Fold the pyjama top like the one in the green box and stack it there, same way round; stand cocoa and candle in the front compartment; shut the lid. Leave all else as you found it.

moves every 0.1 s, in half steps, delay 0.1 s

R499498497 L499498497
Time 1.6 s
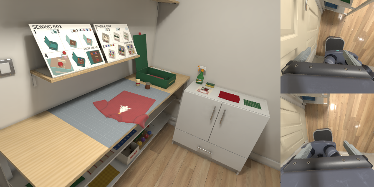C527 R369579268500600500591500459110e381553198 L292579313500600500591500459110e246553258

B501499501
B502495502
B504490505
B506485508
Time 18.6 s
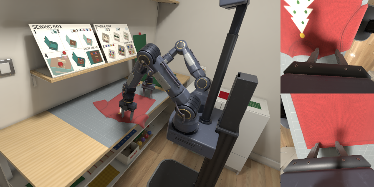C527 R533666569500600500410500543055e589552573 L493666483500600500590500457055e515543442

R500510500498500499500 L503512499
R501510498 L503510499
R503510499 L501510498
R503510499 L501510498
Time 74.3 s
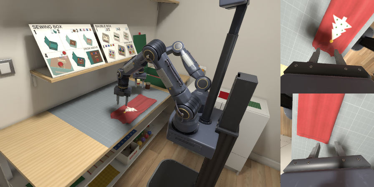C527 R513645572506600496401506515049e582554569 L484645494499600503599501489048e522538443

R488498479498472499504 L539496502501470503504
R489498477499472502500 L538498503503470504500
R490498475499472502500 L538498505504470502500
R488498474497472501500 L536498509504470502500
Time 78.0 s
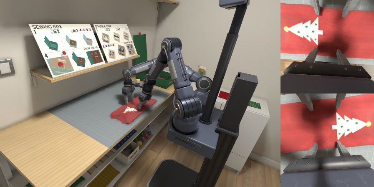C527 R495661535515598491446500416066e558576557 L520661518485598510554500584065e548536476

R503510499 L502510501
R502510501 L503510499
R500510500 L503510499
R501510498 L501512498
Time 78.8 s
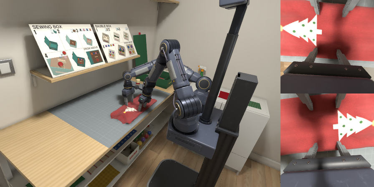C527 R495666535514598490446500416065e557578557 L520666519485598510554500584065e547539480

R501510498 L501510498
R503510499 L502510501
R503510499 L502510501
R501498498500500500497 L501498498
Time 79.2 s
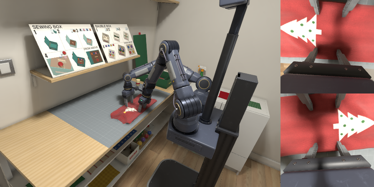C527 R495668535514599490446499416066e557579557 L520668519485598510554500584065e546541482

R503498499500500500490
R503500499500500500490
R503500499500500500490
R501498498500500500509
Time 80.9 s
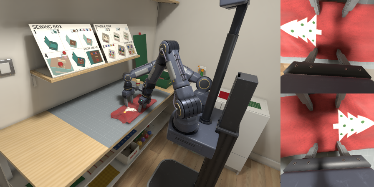C527 R495668535514599490446500416064e557579557 L520668519485598510554500584065e546541482

R503504499500500500493
hold
R504506497
hold
R503506499498500499493 L501504498500500500493
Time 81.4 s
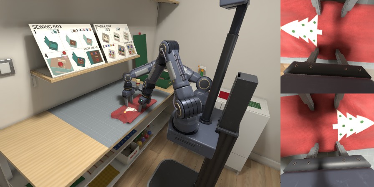C527 R495669535514599491446500416058e557579557 L520668519485598510554500584057e546541482

hold
hold
hold
R503504499500500500493 L501504498500500500493
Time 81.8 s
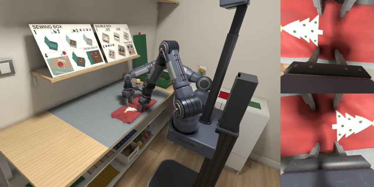C527 R495668535514599490446499416051e557580557 L520668519485598510554500584051e546541482

hold
R502506496
hold
R504506497500500500493 L503504499500500500493
hold
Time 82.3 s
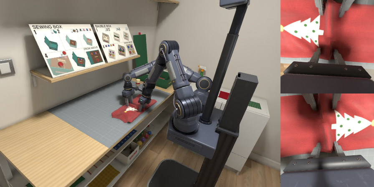C527 R495668535514599490446500416045e557579557 L520668519485598510554500584044e546541482

R503504499
L501504498
R503506499500500500493 L501504498500500500493
hold
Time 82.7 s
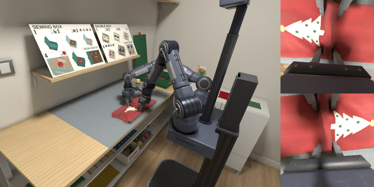C527 R495668535514599491446500416038e557579557 L520668519485598510554500584038e546541482

hold
hold
R503506499498500499492 L503504499500500500493
hold
hold
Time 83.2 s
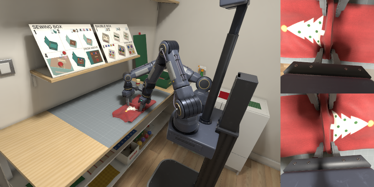C527 R495668535514599490446499416025e557579558 L520668519485598510554500584026e546541482

L501506498
R501506498500500500494 L501504498500500500492
hold
hold
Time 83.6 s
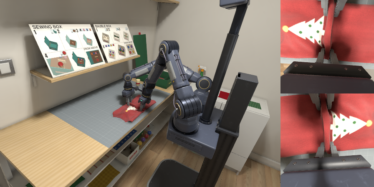C527 R495668535514599490446499416019e557579558 L520668519485598510554500584018e546541482

hold
R503506499500500500492 L501506498500500500493
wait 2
R503504499 L503504499
R503506499501500498494 L503504499500500500495
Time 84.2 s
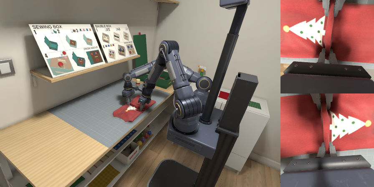C527 R495668535514599490446499416013e557579558 L520669519485598510554500584012e546541482

hold
R503506499500500500500
hold
R503504499500500500495
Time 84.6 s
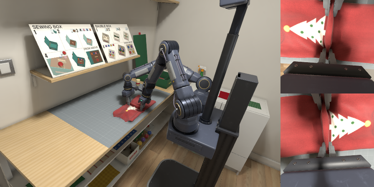C527 R495668535514598490445500416010e557579557 L520668519485598510554500584008e546541482

hold
R501506498
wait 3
L501506498
hold
L501504498
hold
hold
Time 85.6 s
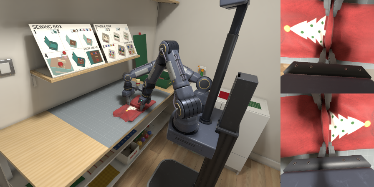C527 R495668535514599490445500416008e557580557 L520668519485598510554500584008e546541482

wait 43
R502502496 L502500496
R502496496 L500494496
R500490496 L500488496
R500482496 L500482496
R499476493 L500478496
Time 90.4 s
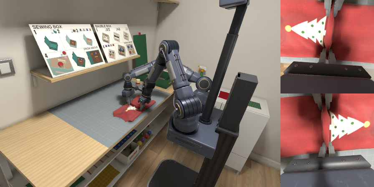C527 R495668534514598490445500416008e557579557 L519667518486598510554500584008e546540481

R499474493 L498476495
R497474492 L497472492
R496472494 L497470492
R497468492 L497468492
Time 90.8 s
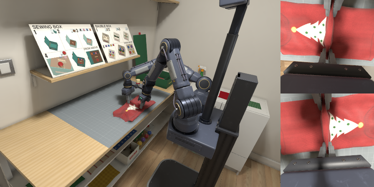C527 R494663533514599490445500416008e557576556 L519663517486598510554500584008e546537477

R497466492 L497468492
R495466491 L496468489498500499500
R495468488 L495468488
R495468488 L495468488
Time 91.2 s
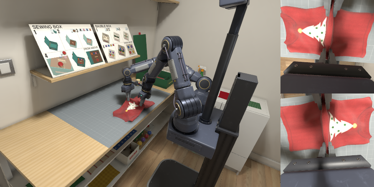C527 R493656532514599490445500416008e557574555 L518656516486599509554500584008e547533471

R495468488 L495468488
R493468488 L495468488
R494468486 L493470488
R494468486 L493470488
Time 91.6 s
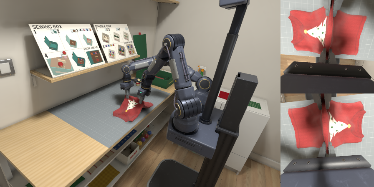C527 R492650529514599490445500416008e557571552 L516649514486599509554500584008e548530465

R495468487 L495468488
R495468487 L495468488
R495468488 L495468488
R495468491 L495468488
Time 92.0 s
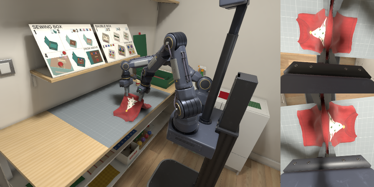C527 R490643527514598490445500416008e557570550 L515643511486599509554500584008e548527459

R497468492 L496468489
R498466495 L497466492
R500466496 L498468495
R500466496500502500500 L498466495500502500500
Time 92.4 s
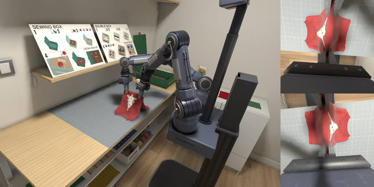C527 R489637525514598490446500416008e557568547 L514637509486599509554500584008e549525453

R502468496 L498466495
R502468496500504500500 L498466495499504502500
R501466498 L498466495
R501466498500502500500 L501466494500502500500
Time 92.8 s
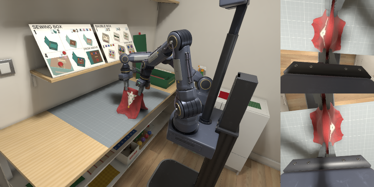C527 R489630524514598490444500417008e557566546 L513629508486599509556500583008e550524447

R501464498500502500500 L500466496500502500500
R502464496500504500500 L500466496500504500500
R502466496 L500466496
R503468499 L500468496500502500500
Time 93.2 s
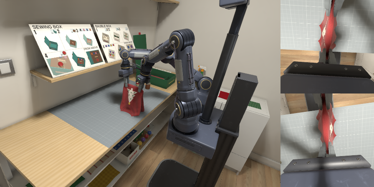C527 R488622524514598490442500418008e557564544 L512622507486599510558500582008e551523443

R503470499500502500500 L499468497500502500500
R503470499500504500500 L501470498500502500500
R504472497 L502474496500502500500
R503476499 L502476496
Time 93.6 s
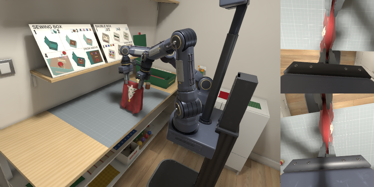C527 R488616524514598489441500419008e558562542 L512616506486599510559500581008e552522439

R503480499500502500500 L501478498
R503482499 L503482499500502500500
R503484499 L503486499
hold
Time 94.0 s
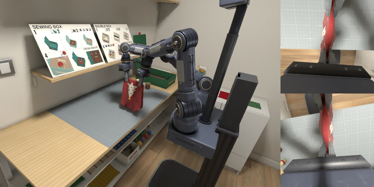C527 R488612524514598489440500420008e558561541 L512612506486599510560500580008e553522436

L502496501
hold
hold
hold
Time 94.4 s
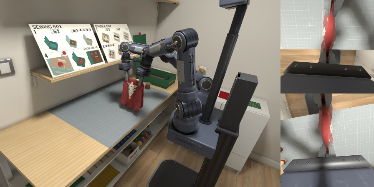C527 R488611524514598489440500420008e558561540 L512611506487599510560500580008e553522436

hold
hold
hold
hold
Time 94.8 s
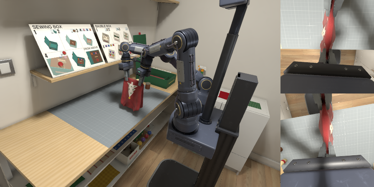C527 R488611524514598489440500420008e558561540 L512611506487599510560500580008e553522436

hold
hold
R505494503500504500500 L503494499499504502500
R510490507500508500500 L504490502499508502500
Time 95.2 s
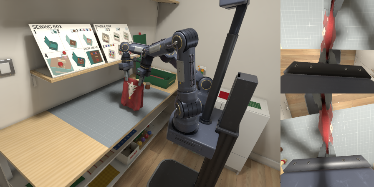C527 R488611524514598489440500420008e558561540 L512611506487599510560500580008e553522436

R513486513500512500500 L504488502500510500500
R515486514499512502500 L505486503500512500500
R515484514499514502500 L504484504499516502500
R519482516499518502500 L504482504499516502500
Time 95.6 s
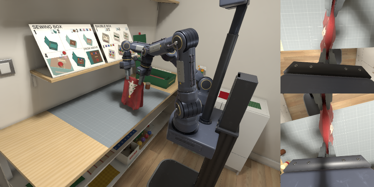C527 R490609526513598488434499424008e560559543 L512609506487599511565500576008e553522435

R520478519499520502500 L504480506499518502500
R522478522499520502500 L505478507499520502500
R524478523499522502500 L506478510499522502500
R524478523499524502500 L508480511499522502500
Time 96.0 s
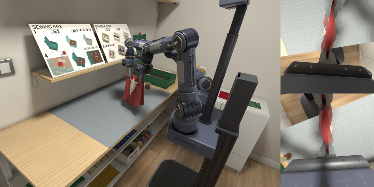C527 R493605529510599486426498433007e566554548 L512605508487598512574502568008e553522434

R525478526497522501500 L508480511498522504500
R525478526497522501500 L508480511498524504500
R526480524499524502500 L507480512499524502500
R526482524500524500500 L507482512499522502500
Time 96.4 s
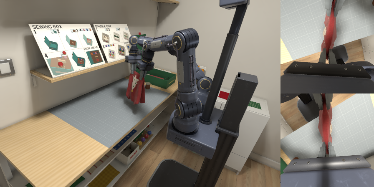C527 R498601535506598483415496447007e573549553 L513601510487598513585504553008e553522434

R526484524499522502500 L509486513499522502500
R528486525499522502500 L506486514498522504500
R527486527500522504500e538484523 L506486514500522504500
R527486527500522504500 L507486517500522504500
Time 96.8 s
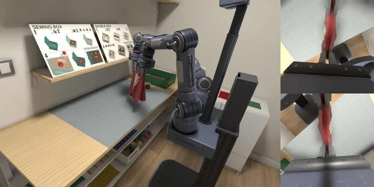C527 R504598540502598482408495462007e581545556 L515598513488598514592506538008e552522435

R528486525500522504500 L507486517500522504500
R528486525500522504500 L506488519499522506500
R527486527499522506500 L507488521501522507500
R529486528499522506500 L509488522502522505500
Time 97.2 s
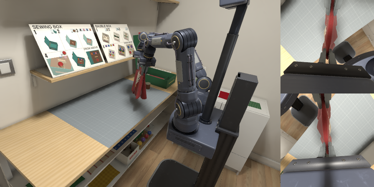C527 R509595546496598482403492478007e590541560 L516595517487598516597509523008e552522436

R529488528500522504500 L509488522502522505500
R529488528502524505500 L508488524500522504500
R529488528502524505500 L506488528499524506500
R530488526499522506500 L506490528499522506500
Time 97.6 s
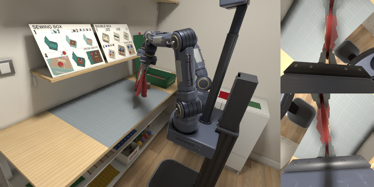C527 R514593552489598484401488494007e600536561 L517593522486597519599513507008e551522439

R531490527499522506500 L508490529502522505500
R531490527500522504500 L510490529502522505500
R531490527502522505500 L507490530502522505500
R531490528502522505500 L509492531499522506500
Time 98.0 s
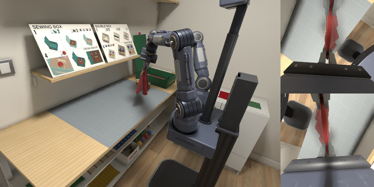C527 R521591558482597486402484510007e609533561 L518591529485597521598517491008e550523442

R531492528500522504500 L507492530499522506500
R530492526500520504500 L509492531502522505500
R529494523500520504500 L507494530502520505500
R527494522500518504500 L506494528500516504500
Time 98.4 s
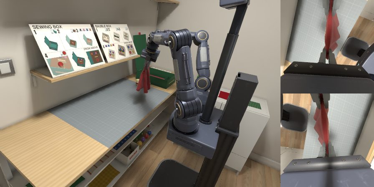C527 R527589564477597490405480525007e618530559 L520589536485596523595521475008e550524447

R524496519500516504500 L506496523500514504500
R521496517501514503500 L507496521501514503500
R517496511501512503500 L507498517501512503500
R513498509501508503500 L503498513501508503500
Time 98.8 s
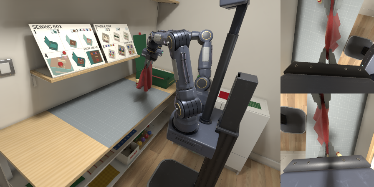C527 R531589569473596493410477536007e624528556 L521589542485596525590523464008e549525451

R511498505 L501498507
R504498502500502500500 L502498501500502500500
R501498498
hold
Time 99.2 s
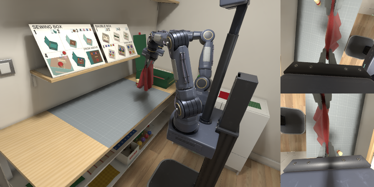C527 R533589571471596494411476539007e626528555 L521589544485596526589524461008e549525453

hold
hold
R502498496
R500498496 L500500496
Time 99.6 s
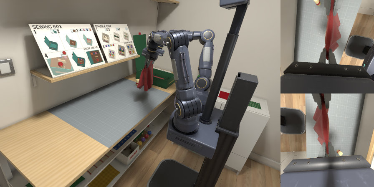C527 R533589571472596494411476540007e626528555 L521589544485596526589524461008e548525453

hold
hold
R502498496
hold
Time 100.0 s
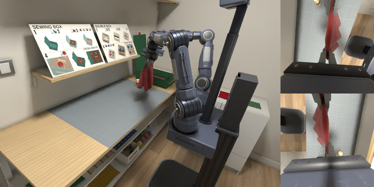C527 R533589570472596494411476540007e626528555 L521589544485596526589524461008e548525453

hold
hold
hold
hold
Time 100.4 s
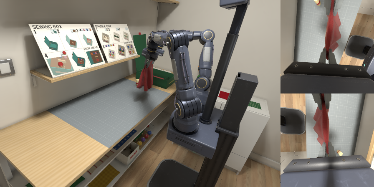C527 R533589570472596494411476540007e626528555 L521589544485596526589524461008e548525453

B501496499
B505487497
B509475494
B513464491
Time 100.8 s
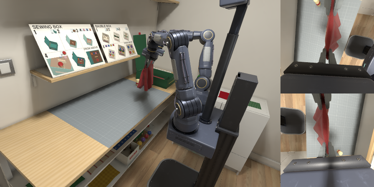C527 R534588572472596494411476540007e627528557 L522589545485595526589524461008e549525455

B516454488
B519446486
B521440485
B522438485
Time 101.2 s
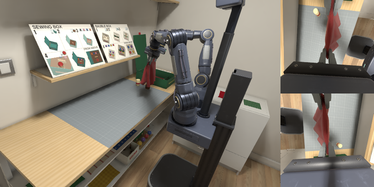C527 R541589594472596495413476543007e634528576 L529589567486596526587524458008e553525476

L503498499 B522438485
B521439485
B519444486
B517450487
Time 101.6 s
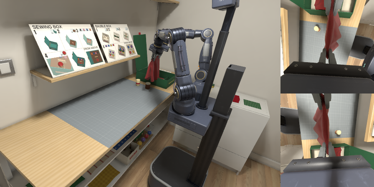C527 R554589624471596496415476547007e645528601 L540589599487596526585524454008e559525505

B514460489
B511469492
B507482496
hold
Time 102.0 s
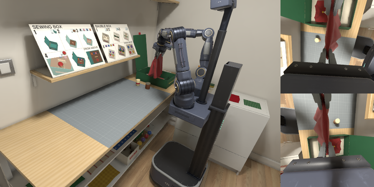C527 R563589645471596497416476549007e654527619 L548589619488596527584524451008e565525525

B500499499
B500499499
B501497500
B502496500
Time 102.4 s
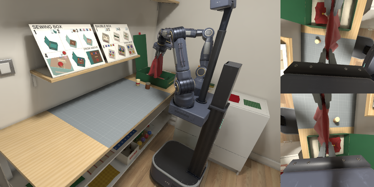C527 R564588646471596497416476549007e655528620 L549589620488595527584524451008e566525527

B502496499
B502495498
B502494498
B502493498
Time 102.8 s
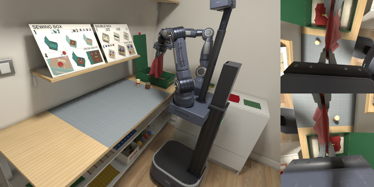C527 R565589648471596497417476550007e655528622 L550589623488596527584524451008e566525530

B502492498
B503491498
B504491498
B504491498
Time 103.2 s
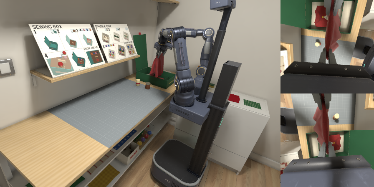C527 R567589652471596498417476550007e657528625 L552589627488596527583524450008e567525533

B503490498
B503490497
B504490497
B504490497
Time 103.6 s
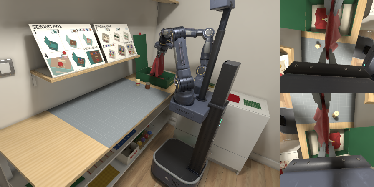C527 R569589656471596498417476551007e659528629 L553589631489596527583524450008e569525538

B504489498
B504490498
B504490498
B503490497
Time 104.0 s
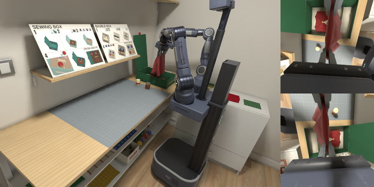C527 R571589662471596498418476551007e661528634 L556589637489596527582524449008e570525543

B503491497
B503491498
B503492498
B503492498
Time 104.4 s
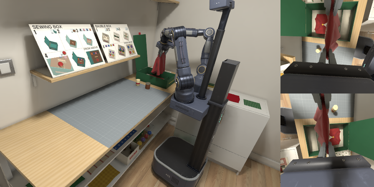C527 R574589666471596498418476552007e663528637 L558589641489596527582524448008e572525547

B503493498
B502494499
B502495499
B501496499
